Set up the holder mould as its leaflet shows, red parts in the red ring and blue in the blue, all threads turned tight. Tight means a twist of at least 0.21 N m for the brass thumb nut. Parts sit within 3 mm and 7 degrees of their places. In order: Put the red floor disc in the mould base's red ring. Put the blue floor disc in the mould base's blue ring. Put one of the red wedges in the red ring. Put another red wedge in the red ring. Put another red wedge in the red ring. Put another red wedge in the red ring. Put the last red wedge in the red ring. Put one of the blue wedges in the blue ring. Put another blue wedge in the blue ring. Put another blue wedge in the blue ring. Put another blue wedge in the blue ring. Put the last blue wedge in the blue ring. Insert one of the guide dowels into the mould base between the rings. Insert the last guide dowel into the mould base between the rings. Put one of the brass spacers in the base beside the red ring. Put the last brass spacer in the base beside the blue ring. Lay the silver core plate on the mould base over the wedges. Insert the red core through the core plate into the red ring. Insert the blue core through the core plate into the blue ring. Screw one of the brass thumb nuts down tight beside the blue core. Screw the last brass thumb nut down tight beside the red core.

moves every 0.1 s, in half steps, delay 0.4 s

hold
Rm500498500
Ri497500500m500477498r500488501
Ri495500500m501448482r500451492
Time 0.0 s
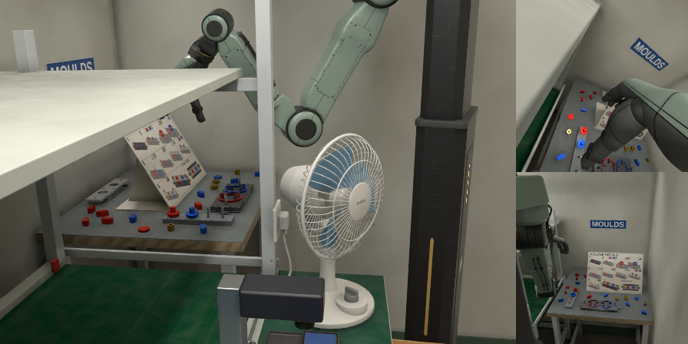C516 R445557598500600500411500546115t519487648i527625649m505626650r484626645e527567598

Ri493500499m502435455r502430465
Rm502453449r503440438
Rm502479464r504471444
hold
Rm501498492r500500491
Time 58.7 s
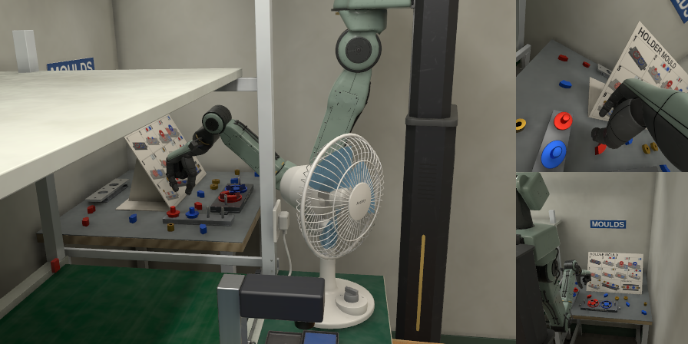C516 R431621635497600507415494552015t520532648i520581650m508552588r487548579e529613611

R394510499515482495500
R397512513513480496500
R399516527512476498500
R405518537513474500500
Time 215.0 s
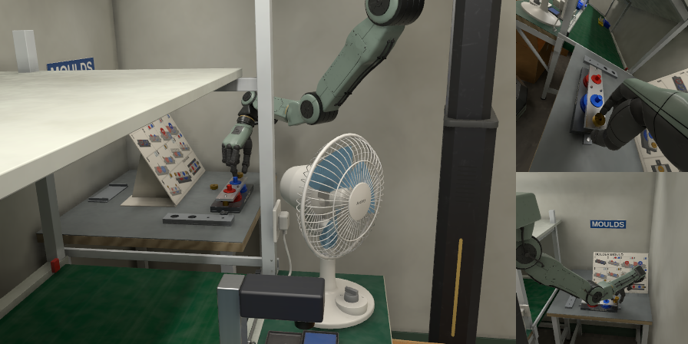C516 R479624695498600497447496415022t519528648i519587650m508553589r487548579e543561659

R544502492i501491499
R543504469i501494499
R522502459
R501502460i499502500
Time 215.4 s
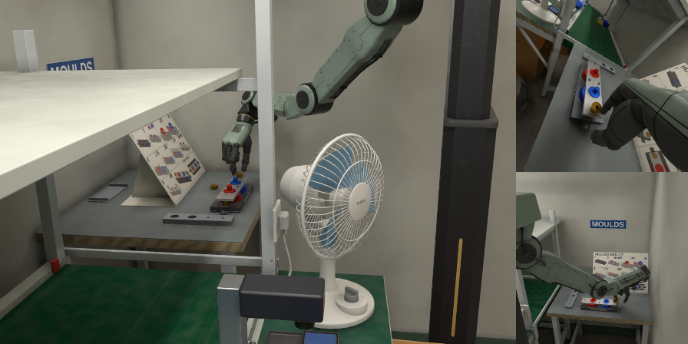C516 R480624702498600497446496416023t519528648i519589650m508553589r487548579e543558663

R481502468i499504501
R467502477i498508502
R458502495i498510503
R453502511i497514503
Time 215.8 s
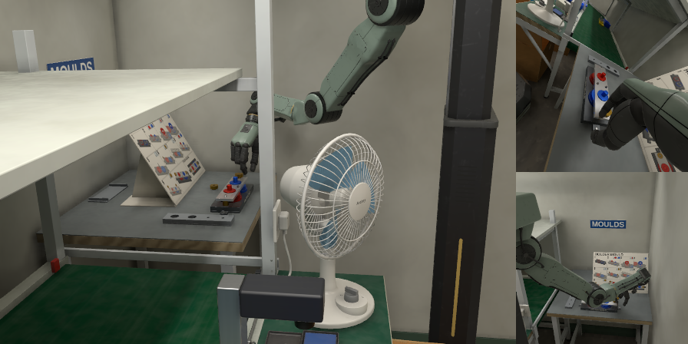C516 R487624697498600497446497416017t519528648i521576648m508553589r487548579e549566656

R458502533i496513502
R480506542
R507502540
R526496529i499498499
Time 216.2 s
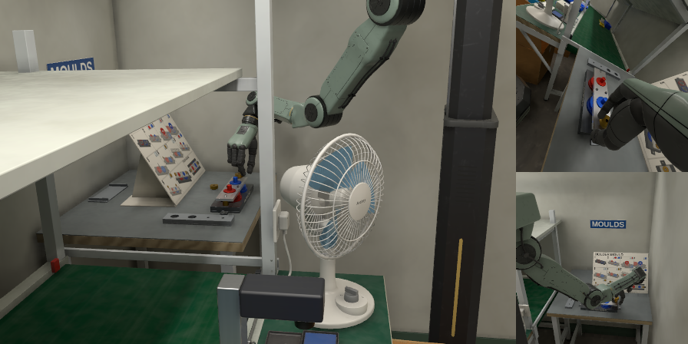C516 R482623693498600496447496415020t519529648i521582650m508553589r487548579e545564656

R533496512i500495499
R539498502i501489499
R540494502i502485498
R532490500i502485498
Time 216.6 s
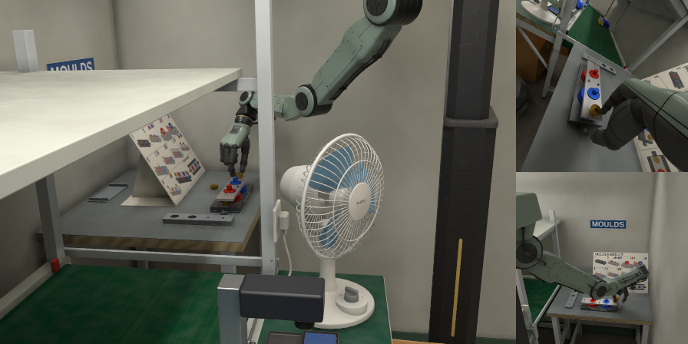C516 R479625701498600496447496416025t519529648i518592651m508553589r487548579e543557663

R497490497i501491498
R455494498i500499500
R444502478i499503501
R459504459i499504501
